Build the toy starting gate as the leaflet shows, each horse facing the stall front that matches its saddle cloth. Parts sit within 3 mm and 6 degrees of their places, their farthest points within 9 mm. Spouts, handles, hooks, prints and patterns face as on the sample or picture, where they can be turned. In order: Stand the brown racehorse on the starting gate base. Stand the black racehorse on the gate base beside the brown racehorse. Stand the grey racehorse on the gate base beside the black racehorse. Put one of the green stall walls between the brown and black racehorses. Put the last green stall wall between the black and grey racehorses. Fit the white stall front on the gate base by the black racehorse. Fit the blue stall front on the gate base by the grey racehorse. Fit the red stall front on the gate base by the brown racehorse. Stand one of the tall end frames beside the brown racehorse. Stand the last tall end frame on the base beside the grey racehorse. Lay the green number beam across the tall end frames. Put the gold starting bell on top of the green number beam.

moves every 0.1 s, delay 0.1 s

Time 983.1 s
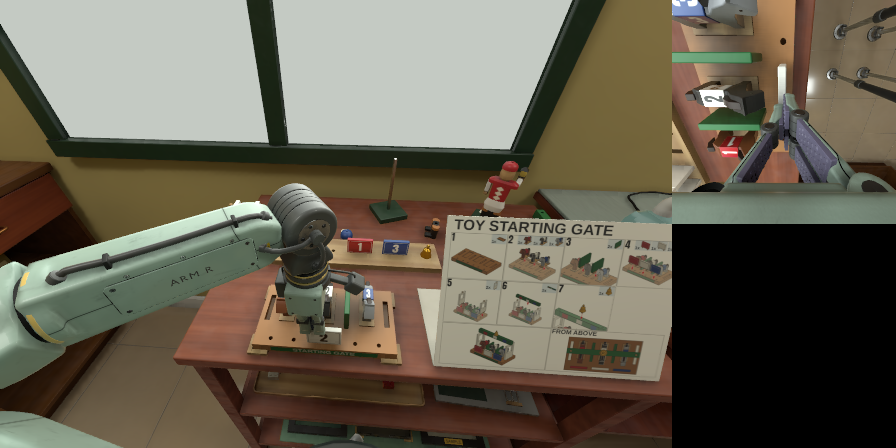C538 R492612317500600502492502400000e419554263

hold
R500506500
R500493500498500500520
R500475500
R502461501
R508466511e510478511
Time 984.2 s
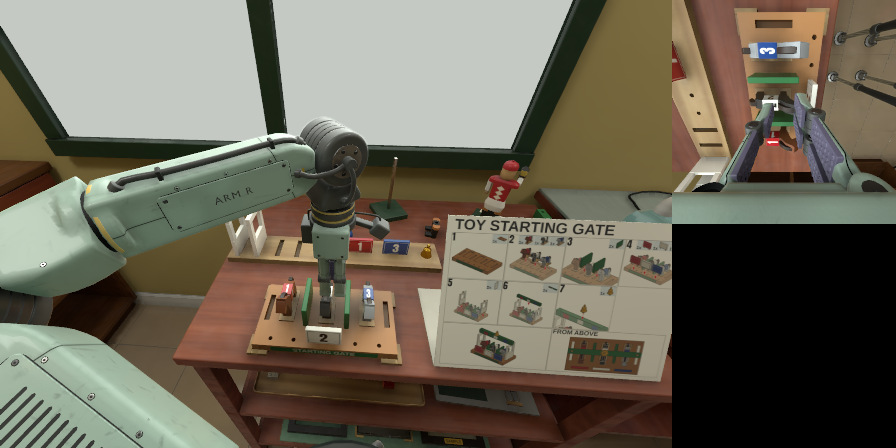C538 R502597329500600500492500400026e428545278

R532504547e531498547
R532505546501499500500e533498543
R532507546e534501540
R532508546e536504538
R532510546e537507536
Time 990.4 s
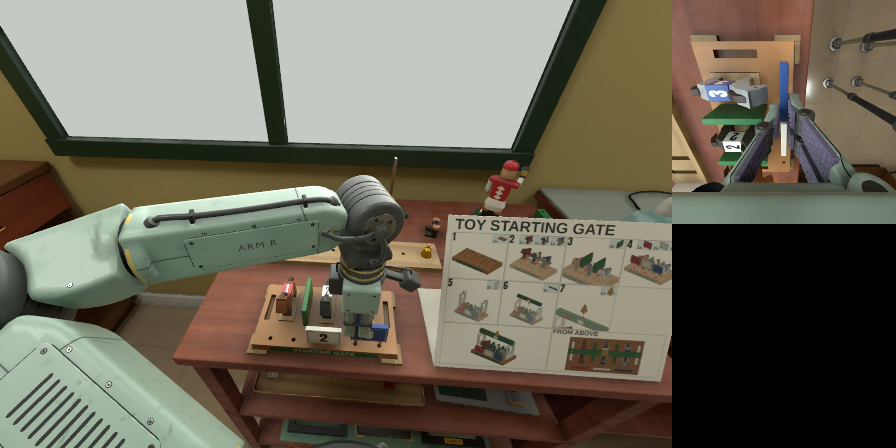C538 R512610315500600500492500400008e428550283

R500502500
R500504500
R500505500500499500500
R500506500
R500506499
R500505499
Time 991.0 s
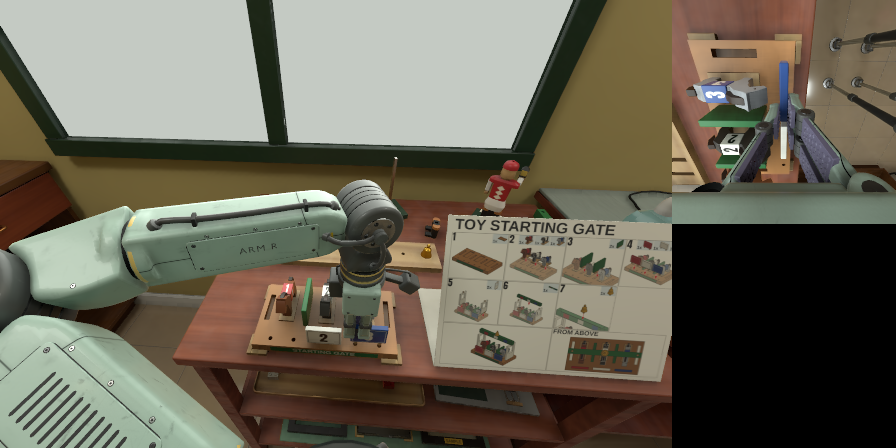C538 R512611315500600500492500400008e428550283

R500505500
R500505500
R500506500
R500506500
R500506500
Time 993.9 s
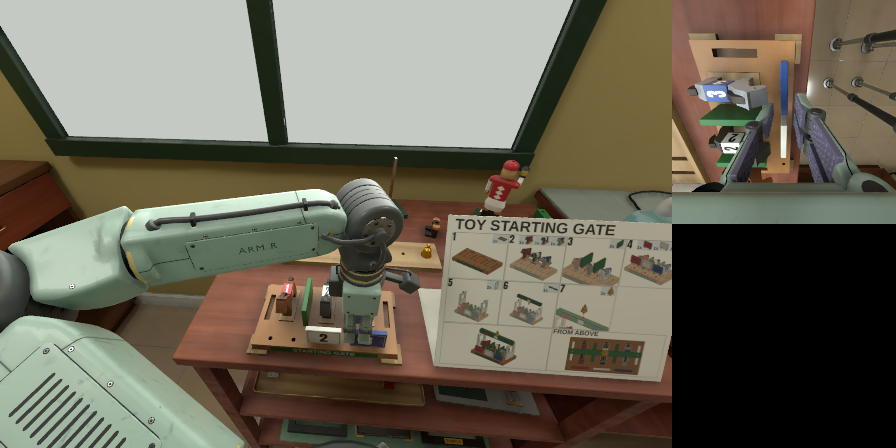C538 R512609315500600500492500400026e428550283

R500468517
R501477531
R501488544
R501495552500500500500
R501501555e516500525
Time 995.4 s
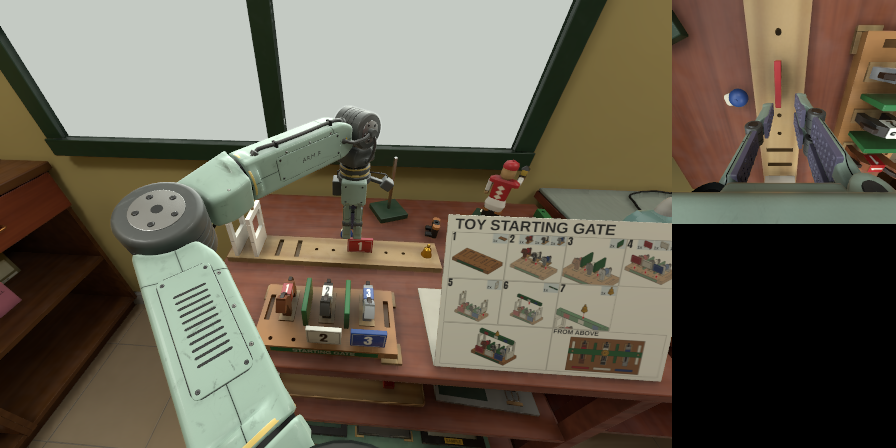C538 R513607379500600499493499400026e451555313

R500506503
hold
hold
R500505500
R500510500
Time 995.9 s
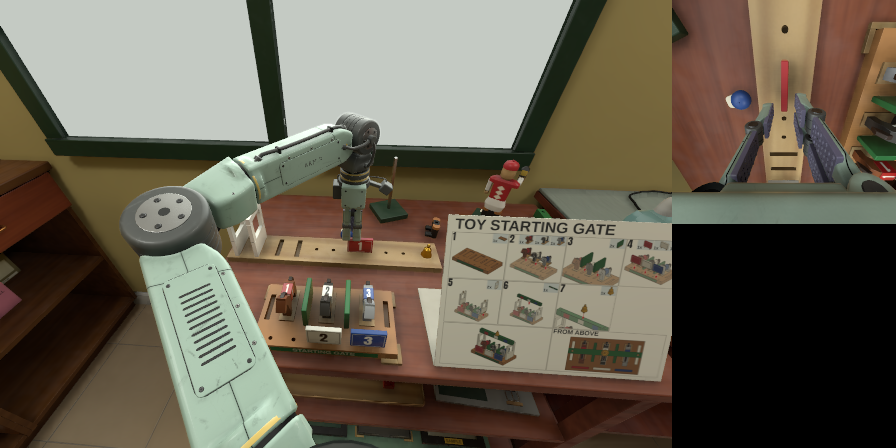C538 R513610381500600500492500400026e452557315

R500514499e498504500
R500513499e498504500
R500510499e499502500
R500507500
hold
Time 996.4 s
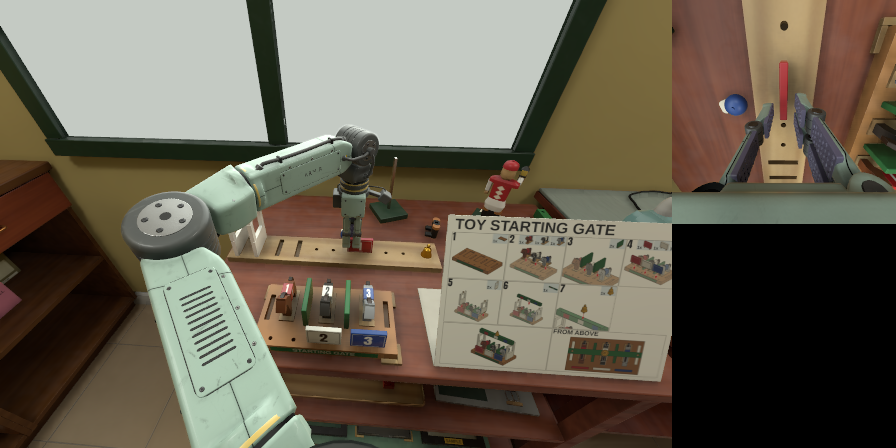C538 R513616380500600500492500400026e451559315

hold
R500500500500500500474
hold
hold
hold
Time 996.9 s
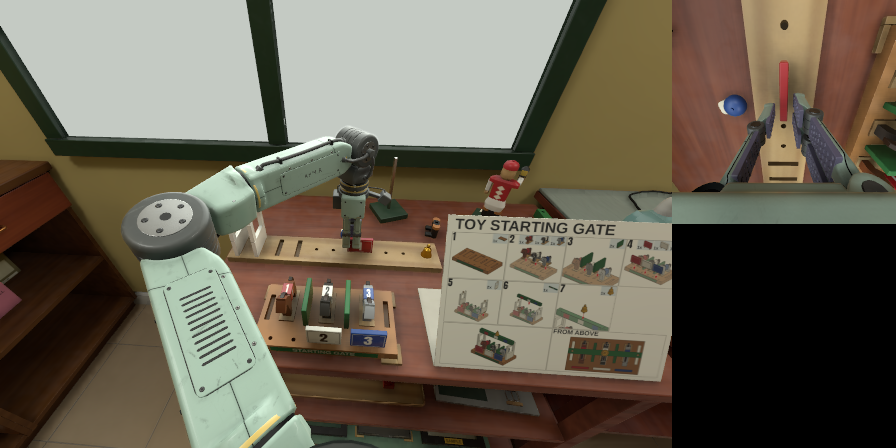C538 R513616380500600500492500400019e451559315

hold
hold
hold
hold
hold
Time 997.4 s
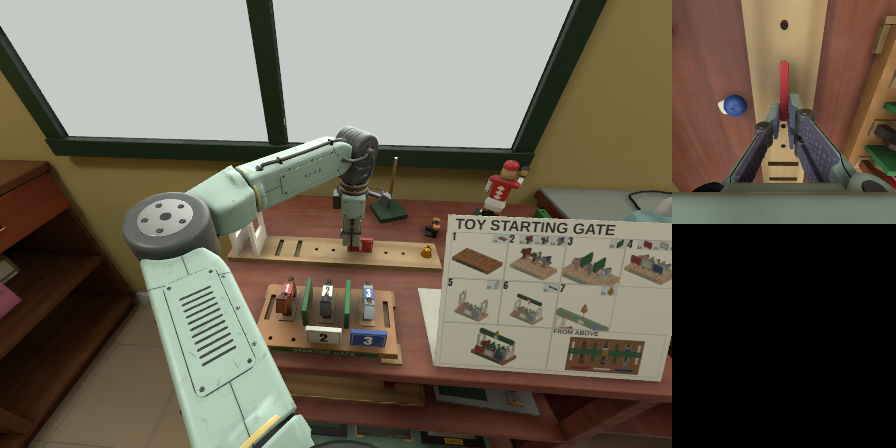C538 R513616380500600500492500400009e451559315

hold
hold
hold
R500492500
R499482499
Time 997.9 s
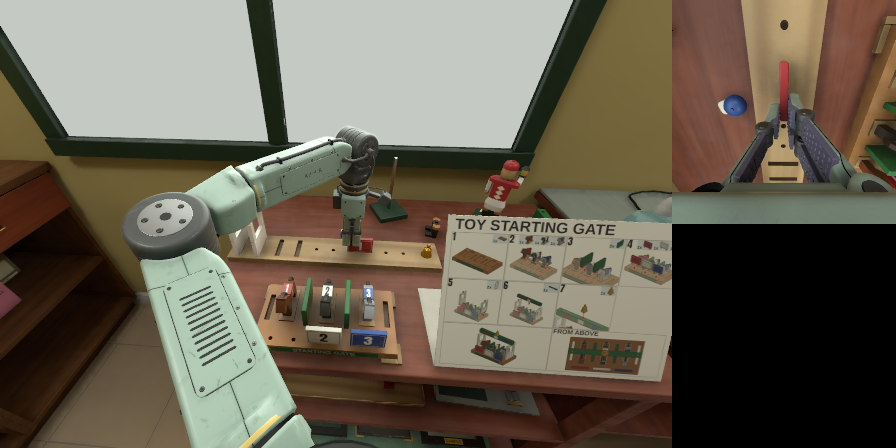C538 R513616380500600500492500400008e451559315

R496473495
R492470488
R484469476e483483479
R476471466e475483470
R472476459e471486464
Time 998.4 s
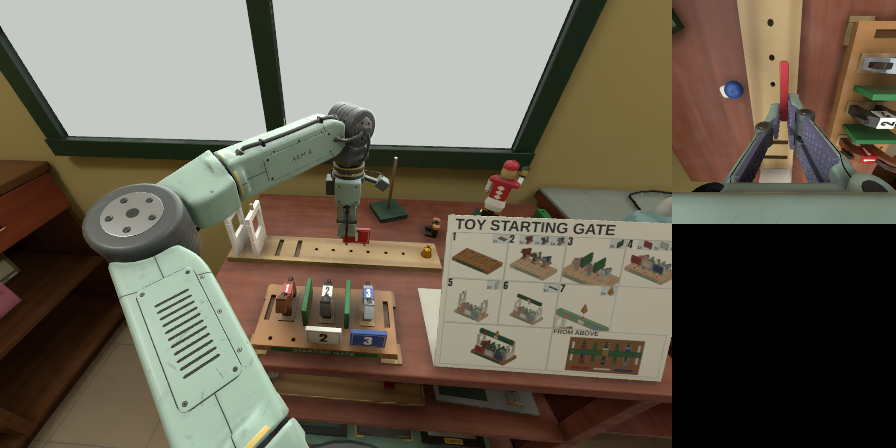C538 R508602373500600501492501400008e448553310

R471480457e470490461
R471482456e471493459
R471483456e474494458
R471484456
R470483456
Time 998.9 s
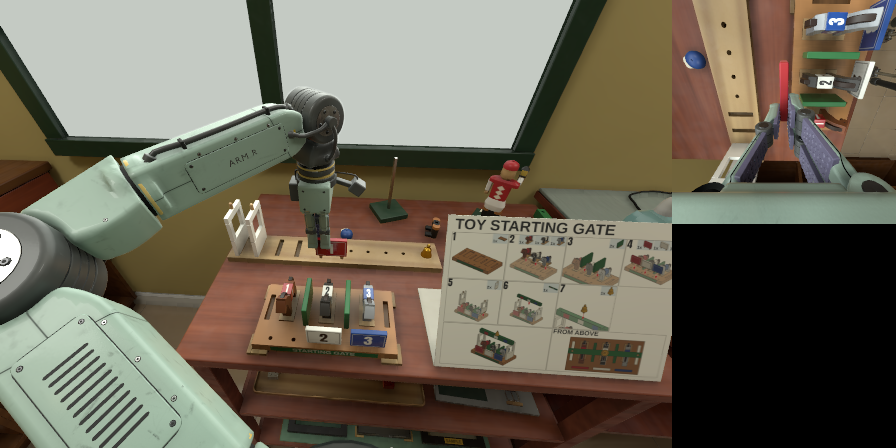C538 R493592351500600501493501400008e432548289

R470484457
R470486457
R471495457e483508453
R473506460e485512454
R477522466e489510455
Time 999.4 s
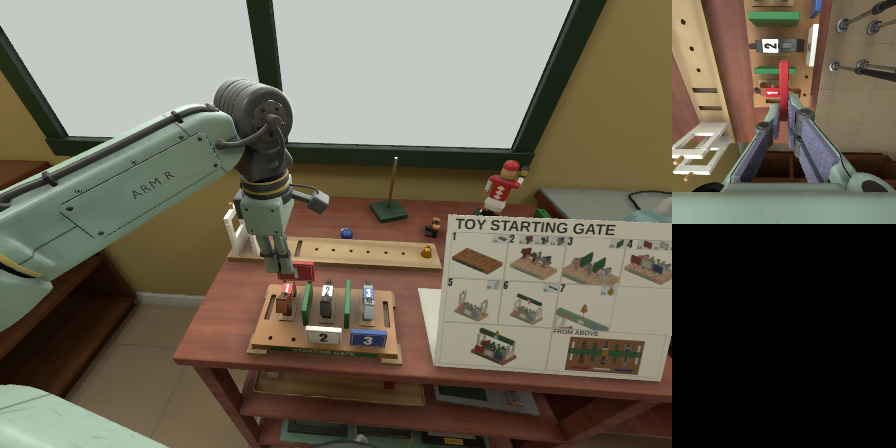C538 R477586328500600501493501400008e421549265

R483535475e492508459
R489541484e494512473
R494541491e494517485
R497535496
R499526498
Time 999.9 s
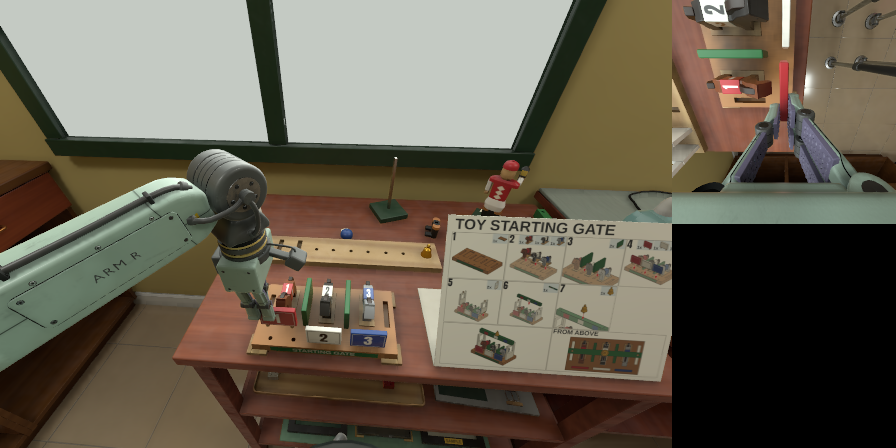C538 R471602319500600500492500400008e417556248

R500514499
hold
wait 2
R500501500
R499503500
R499505500
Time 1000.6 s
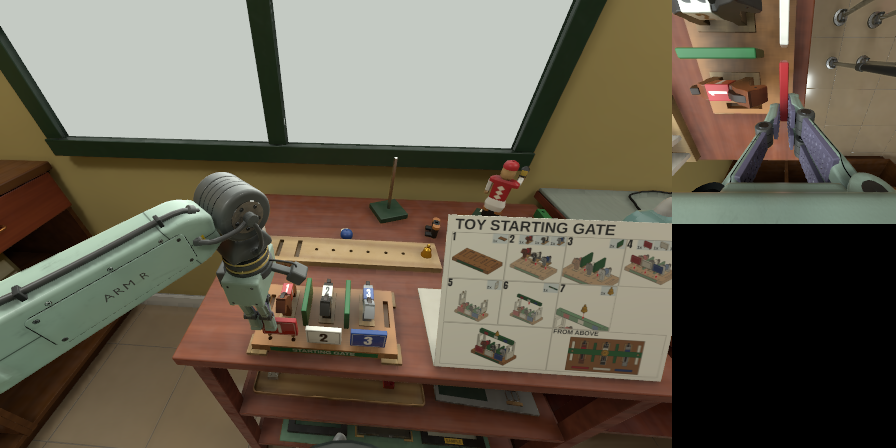C538 R471610318500600500492500400008e416560247

R500506500499501500500
R500506500
R500505500
R500505500
R500505500
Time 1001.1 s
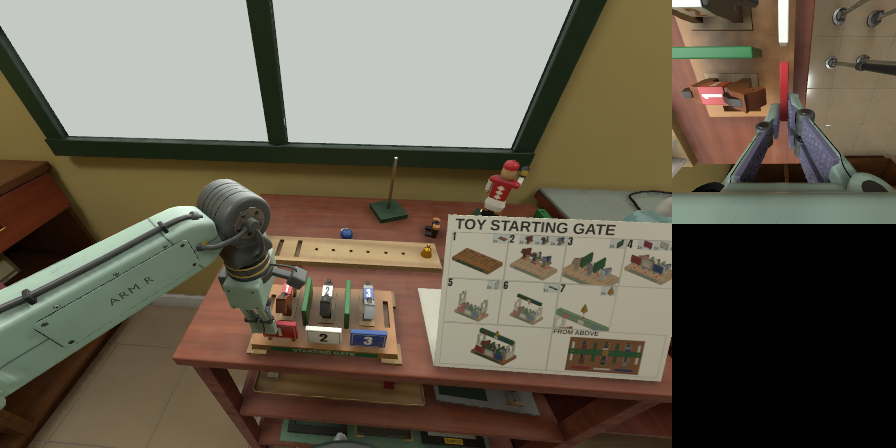C538 R470612318500600499492499400008e416561247

R500505500
R500506500
R500507500
R500507500
R500507500
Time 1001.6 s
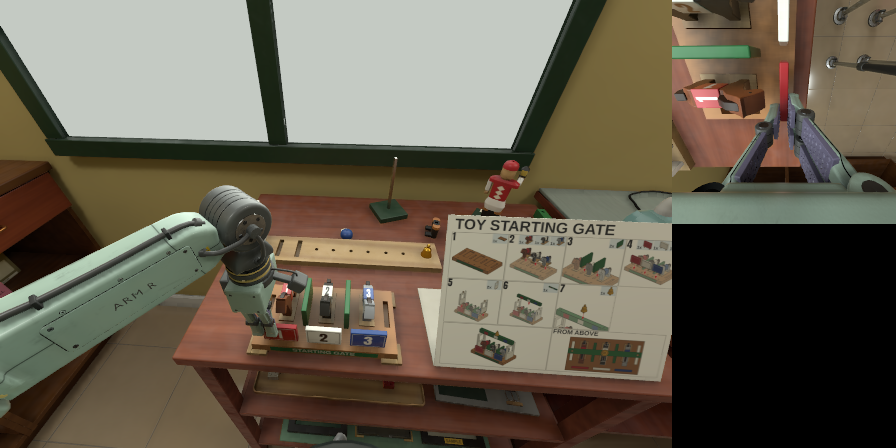C538 R470615318500600499492499400008e415562248

R500508500
R500511500
R500513500
R500514500
R500501501
hold
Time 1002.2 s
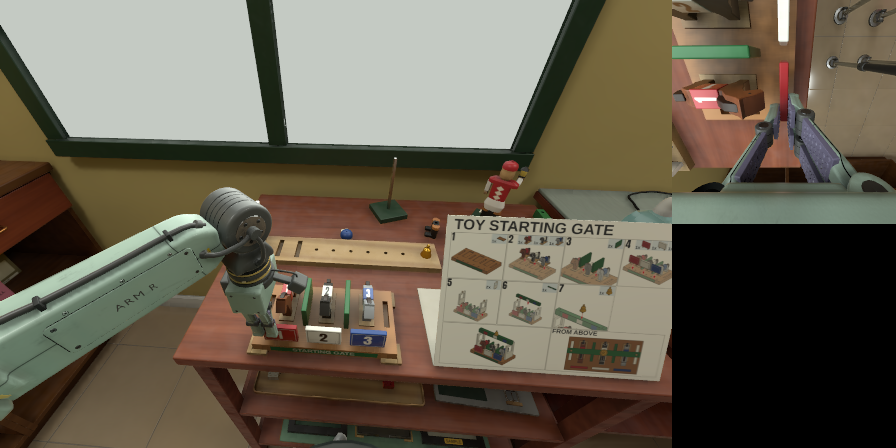C538 R470615319500600500492500400008e415563248

hold
R500501500
hold
hold
R500500500
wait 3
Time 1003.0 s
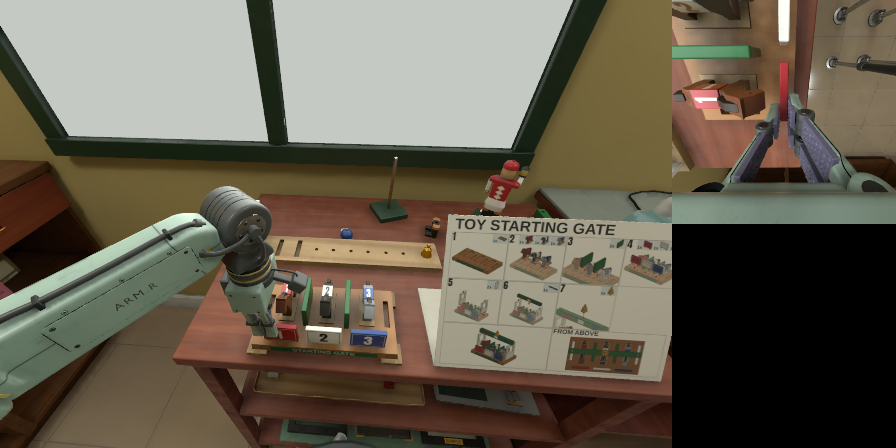C538 R470615318500600499492499400008e415563248

R500500500500500500510
R500500500500500500508
hold
hold
R500498500500500500510
R500489501
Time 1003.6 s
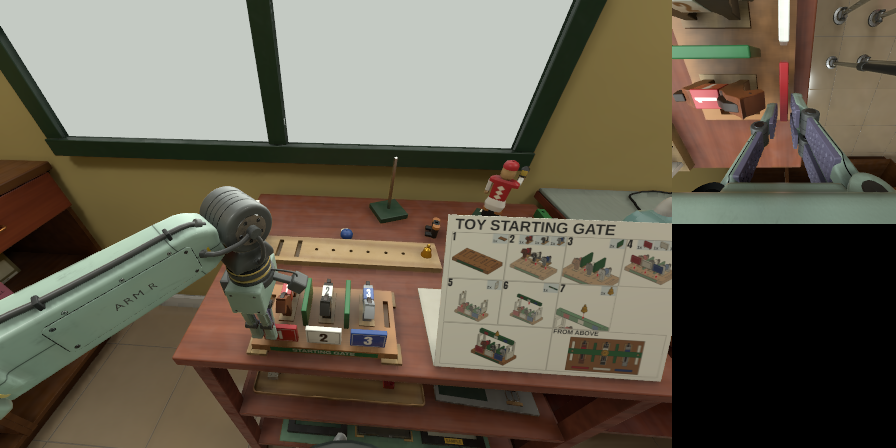C538 R470615318500600499492499400016e415563248

R499477503500502500500
R494466512500508500500
R489461523500515500500
R484464535500523499500e507483523
R480472543500528500500e509480526
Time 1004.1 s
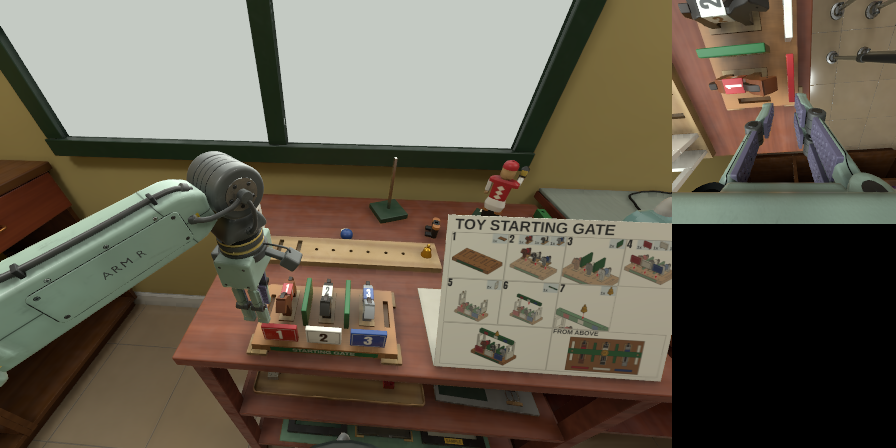C538 R468602323500600499481499402027e416559252

R478480546500530500500e508490532
R477485549501532500500e507499536
R476489550501533500500e510493534
R476489550501533501500e513490534
R476488550501533501500e514496538
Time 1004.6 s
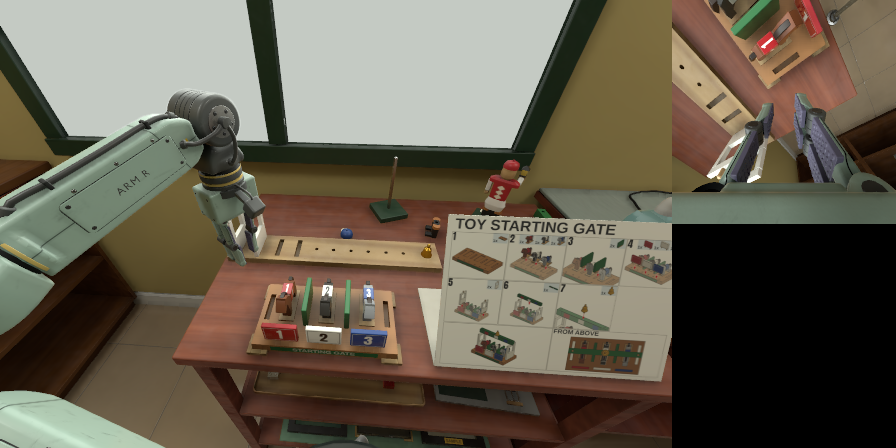C538 R457591347501600499432500426027e421553268

R476488551501534501500e516502542
R476490550501533501500e519501543
R476491549501532501500e522501542
R478494546501530501500e524500539
R481499539501526501500
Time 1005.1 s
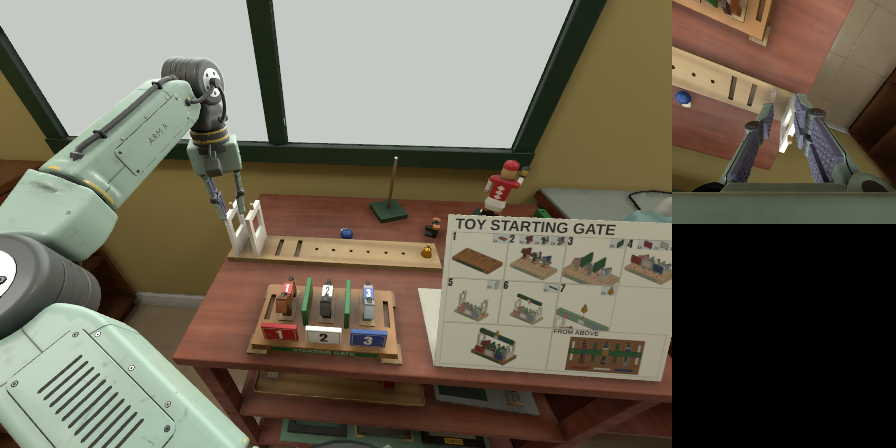C538 R445584373501600499403501477027e431552289

R486505530501520501500
R491510519501512501500
R494508510501506501500
hold
R499501500501500501500
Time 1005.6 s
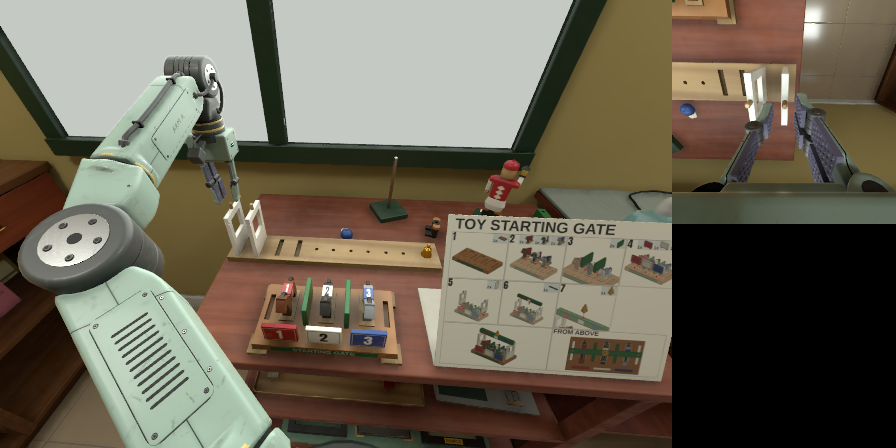C538 R439586387501600499400501508027e439554302

hold
R500500500
R501501501
R501508500
R500517499
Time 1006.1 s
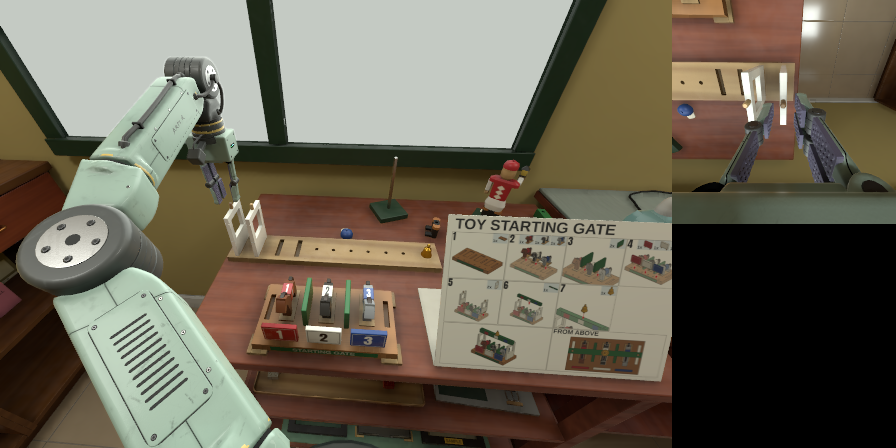C538 R438586387500600500400500508027e438554301

R499522499
R500521499
R500516500e495507495
R500510500e497503496
R500505500e499500499
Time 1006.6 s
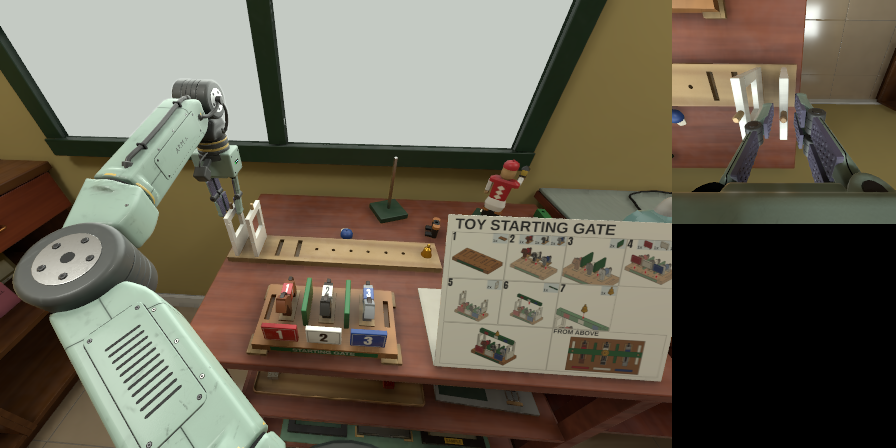C538 R439595386500600500400500508027e435559299

hold
hold
R500500500500500500473
hold
hold
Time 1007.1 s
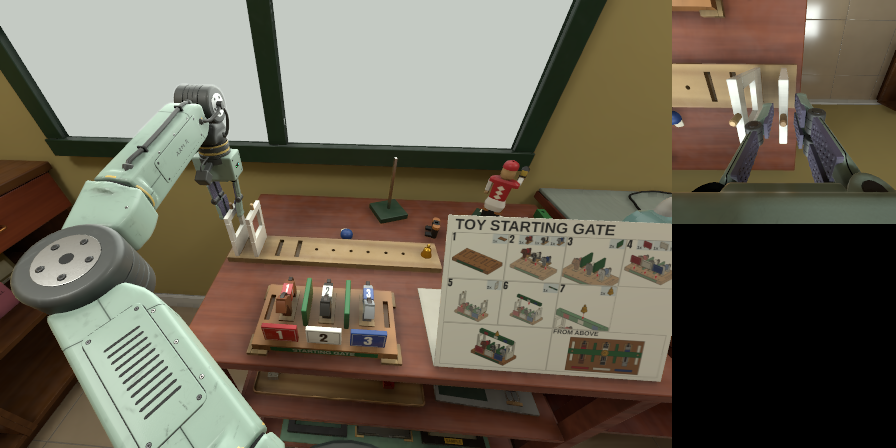C538 R438598386500600500400500508025e435560299

hold
hold
hold
hold
hold
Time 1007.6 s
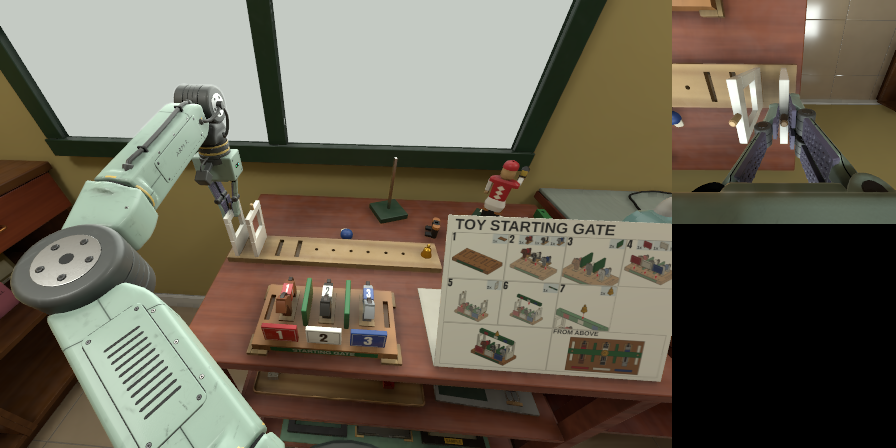C538 R438598386500600500400500507010e435560299

hold
hold
R500492500
R500482500
R500469499
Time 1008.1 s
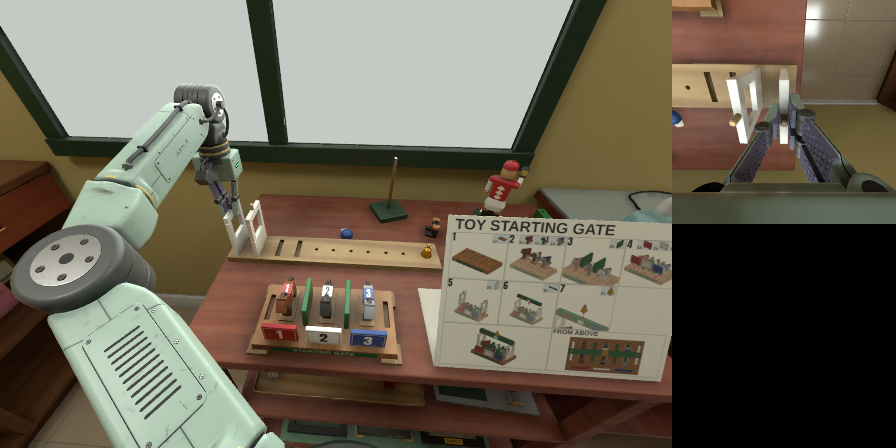C538 R438598386500600500400500507009e435559299

R500461498
R499453495
R499450491e513472500
R499451483e508472492
R499455475e501475484
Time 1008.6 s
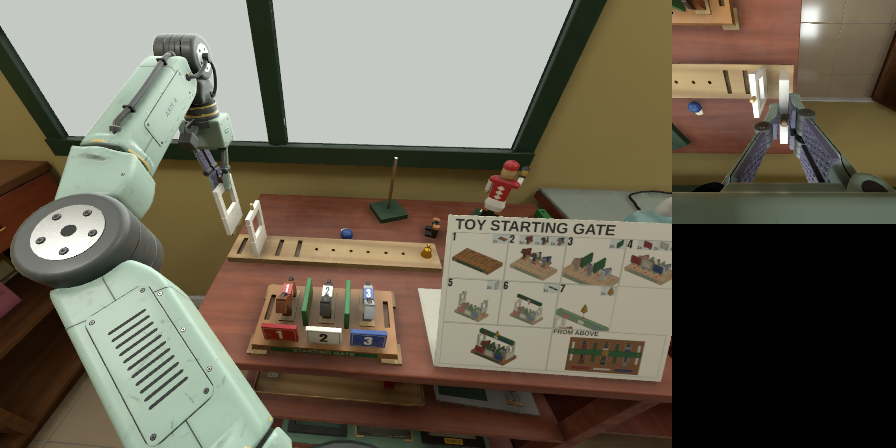C538 R438576384500600500400500508009e441549301

R503465466e491479472
R509476459e484482463
R518490454e478491458
R525501456e478499460
R531511460e481504466
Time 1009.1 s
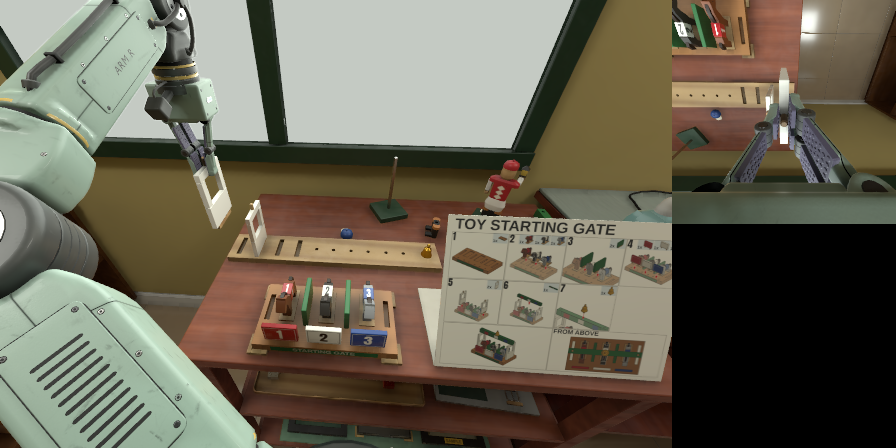C538 R442559366499600501400499507009e435539285

R535517463e484506471
R536522464e485509474
R534525467e487509478
R530532470e488512480
R525537473e488515482
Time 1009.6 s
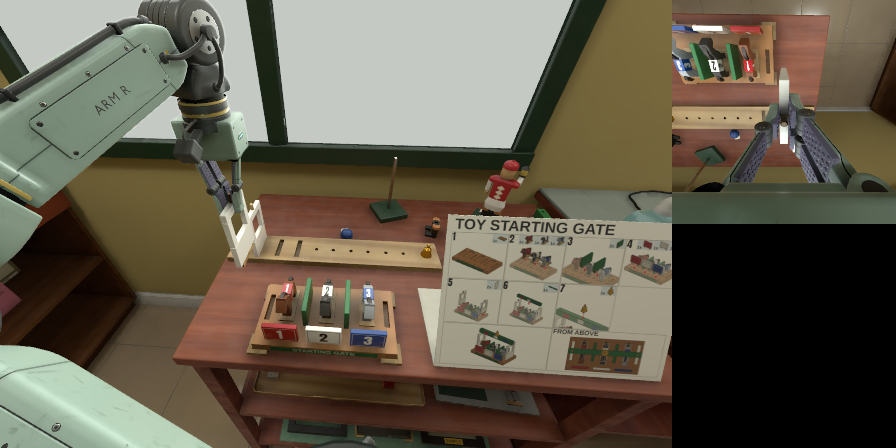C538 R459568346499600500400499508009e426541269

R518539479e489517486
R512537485e490517490
R506532492e492516494
R503524496e495512497
R501514499
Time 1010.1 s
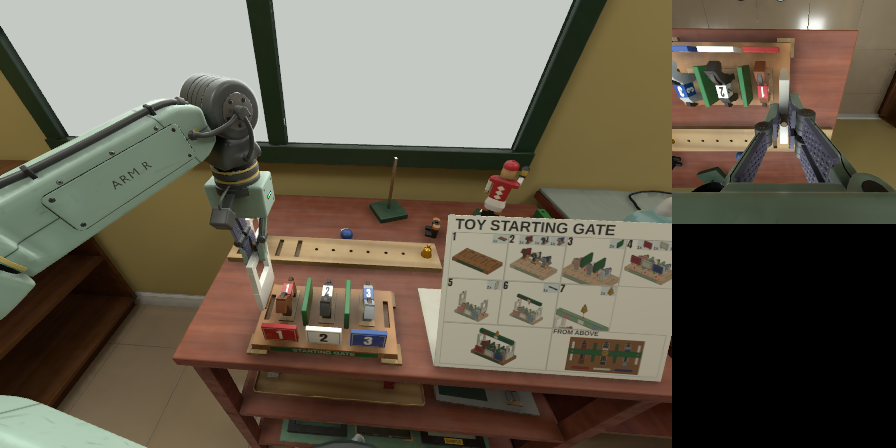C538 R467587336500600500400500508009e421549263

hold
hold
hold
R500501500
R500503500
R500505500500501501500
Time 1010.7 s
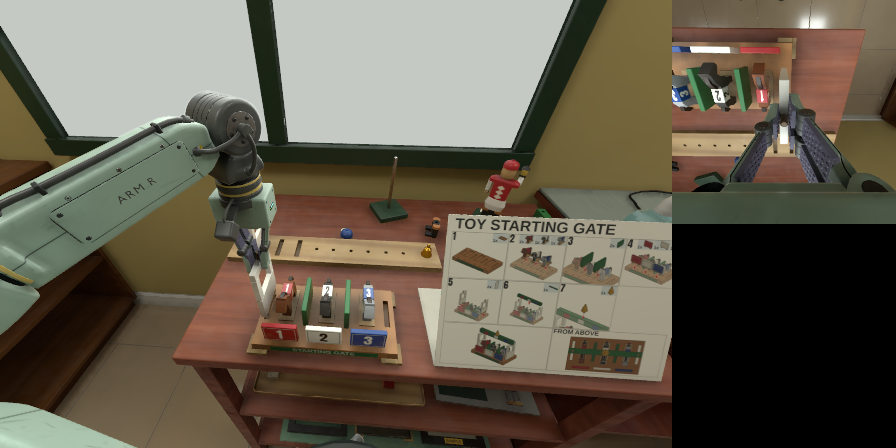C538 R467591336500600500400500508009e420551262

R500506500
R500505500
R499505500
R499505500
R500506500
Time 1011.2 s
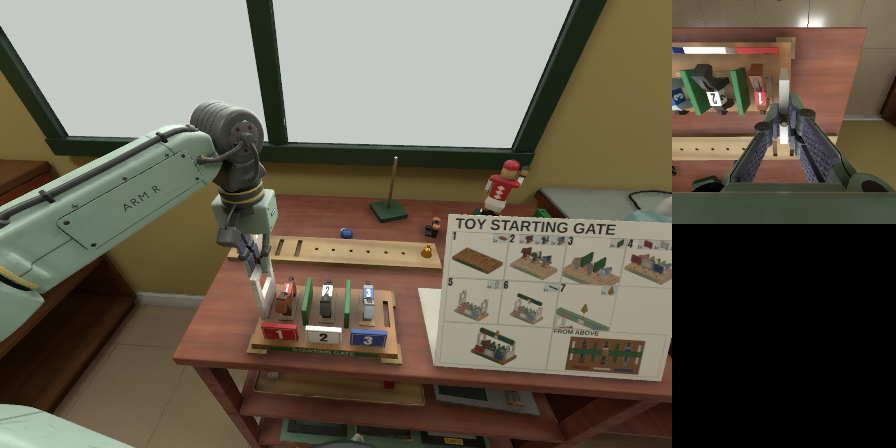C538 R467593336499600500400499508009e420552262

R500506500
R500506500
R500506500
R500507500
R500508500
